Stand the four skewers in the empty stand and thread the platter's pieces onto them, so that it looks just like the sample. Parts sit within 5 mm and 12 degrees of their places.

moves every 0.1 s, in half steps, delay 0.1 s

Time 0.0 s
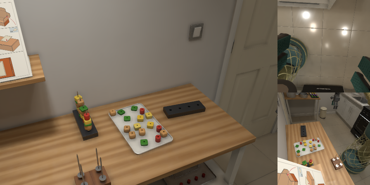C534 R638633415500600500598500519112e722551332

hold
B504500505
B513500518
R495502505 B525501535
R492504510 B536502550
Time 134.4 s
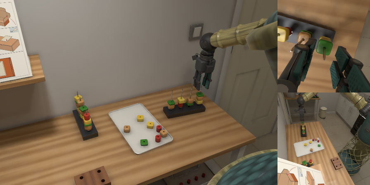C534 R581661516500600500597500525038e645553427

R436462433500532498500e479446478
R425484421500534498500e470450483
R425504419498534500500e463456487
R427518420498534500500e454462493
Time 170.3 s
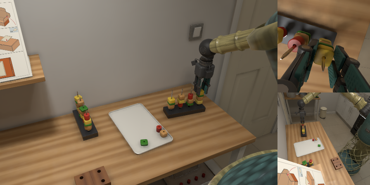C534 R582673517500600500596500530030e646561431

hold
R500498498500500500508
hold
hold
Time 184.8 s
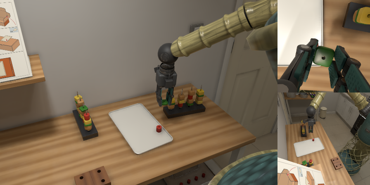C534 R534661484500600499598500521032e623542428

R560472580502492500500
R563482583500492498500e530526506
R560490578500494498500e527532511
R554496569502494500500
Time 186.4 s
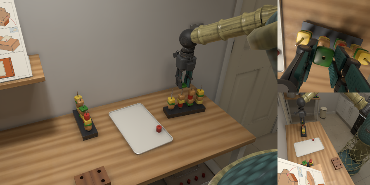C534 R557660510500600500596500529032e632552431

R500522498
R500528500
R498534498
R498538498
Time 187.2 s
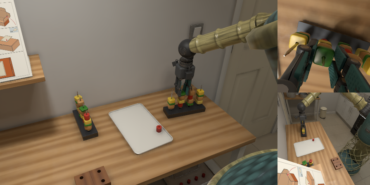C534 R557671510500600500596500529032e631556434

hold
hold
R500498498500500500506
hold
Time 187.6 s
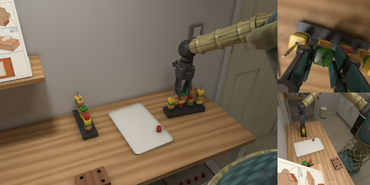C534 R557671509500600500596500529034e631556434

hold
hold
R500496500
R500480500
R497460496e509488492
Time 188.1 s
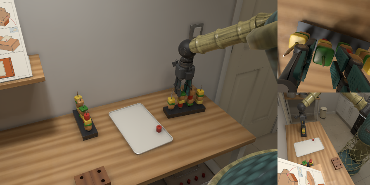C534 R557670510500600500596500529038e631555433

R486436482e509474484
R473426467e504462479
R452446444e492460481
R439480426e481466487
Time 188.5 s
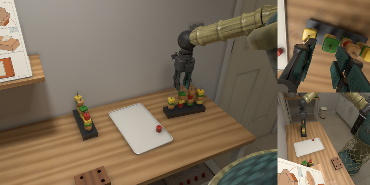C534 R551657503500600500596500529038e632548429

R436512421e470474494
R438536424e464486501
R444558432e459500510
R451572438e456510517
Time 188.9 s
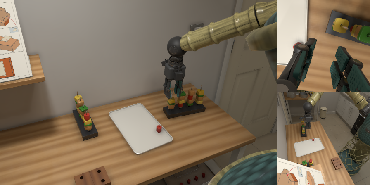C534 R538664487500600501596500529038e624544429

R457580445e453516519
R457580447e449518520
R462574452e451520520
R468564459
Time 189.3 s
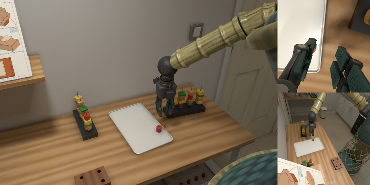C534 R529681475500600500596500529038e614548433

R476546470
R486526480
R494510491
hold
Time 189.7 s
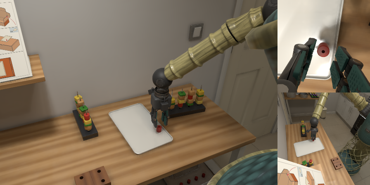C534 R526688471500600500596500529038e608549435

hold
hold
hold
R500512500500500500493
R500526500
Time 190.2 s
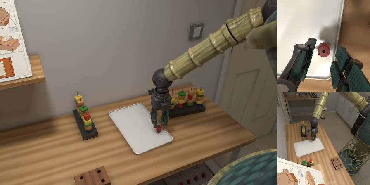C534 R526689471500600500596500529035e607550435

R500532500
R500530500e494520509
R500522498
R500514498
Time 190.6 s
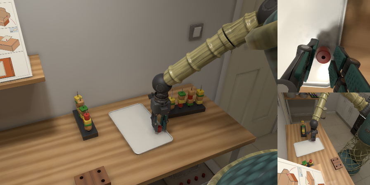C534 R526695471500600500596500529031e606553437

hold
R498502498
hold
R500500500
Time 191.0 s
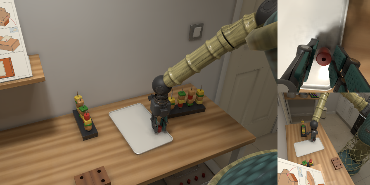C534 R526696471500600500596500529031e605554437

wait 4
R502500500
hold
hold
hold
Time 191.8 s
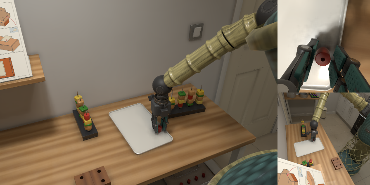C534 R526696471500600500596500529031e605554437

R498498500500500500489
hold
hold
R500500498
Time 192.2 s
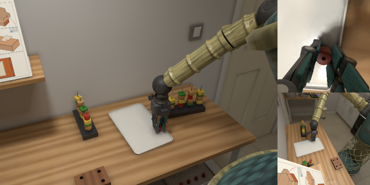C534 R526696471500600500596500529022e605554437

R500488498
R500470498
R503442506e526476487
R507416517e539470480
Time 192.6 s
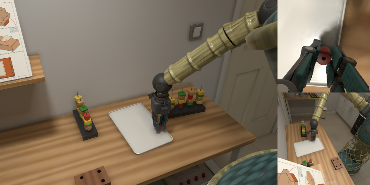C534 R526690472500600500596500529022e608551435

R514402532e546468477
R521404547e547476481
R525410556e542484486
R528412562e536486487
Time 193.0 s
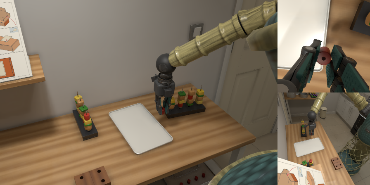C534 R531669481500600500596500529022e618545431

R532422567e531494490
R535432577e524502495
R536450581e515510503
R536470579e506516509
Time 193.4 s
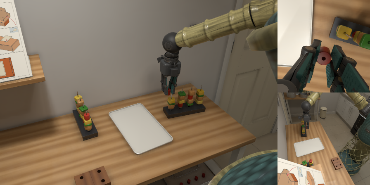C534 R538655497500600500596500529022e624545430

R529488566e500520510
R521496545e500516508
R511498522
hold
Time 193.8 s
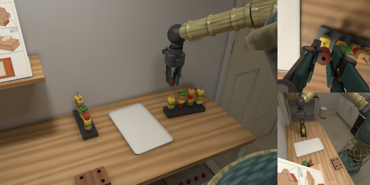C534 R543653508500600500596500529022e624549432

R500498498
hold
R500500500
R501510496
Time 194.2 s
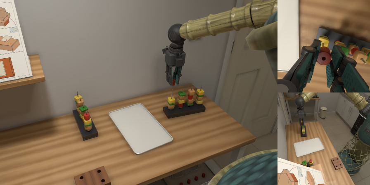C534 R543653508500600500596500529022e624549432

R504526487
R503534485
R500526492
R500522498
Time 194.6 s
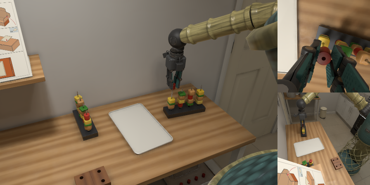C534 R544659506500600500596500529022e624550432

R498524498
R498540498e496520511
R500560498e493528516
R500558500e493528516
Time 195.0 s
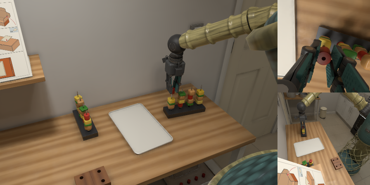C534 R544668506500600500596500529022e623554435

R500534500
R500512498
hold
hold
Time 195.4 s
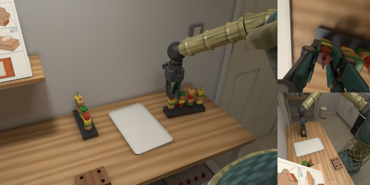C534 R544673506500600500596500529022e622556436

hold
hold
R500498500500500500508
hold
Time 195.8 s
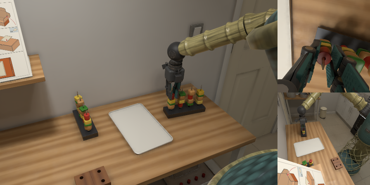C534 R544673506500600500596500529023e622556436

hold
R498500498
R500490498
R500474498
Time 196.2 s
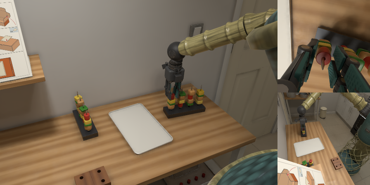C534 R544672506500600500596500529030e622555436

R501450494
R503426485e520466478
R508420466e535458469
R516436438e546458464
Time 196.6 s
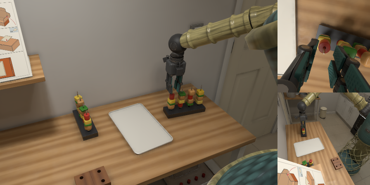C534 R545659502500600500596500529030e627549431

R522456416e553458459
R527472407e555462459
R525480411e552470461
R521484422e544476467
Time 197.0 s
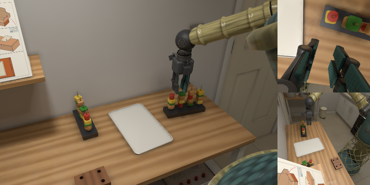C534 R550651484500600501596500529030e639540422

R517488440e532484475
R511492461e519490484
R506498478
hold
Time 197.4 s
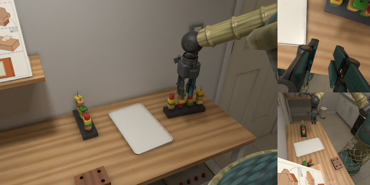C534 R553650475500600501596500529030e644537418

R500500498
hold
hold
hold
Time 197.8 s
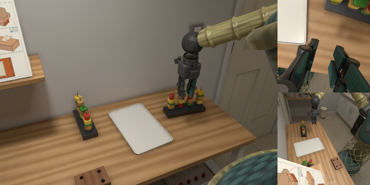C534 R553650475500600500596500529030e644537418

hold
hold
hold
hold
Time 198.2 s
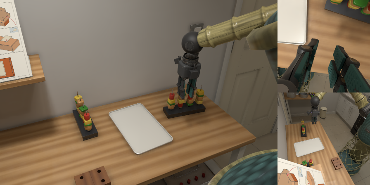C534 R553650475500600500596500529030e644537418

done
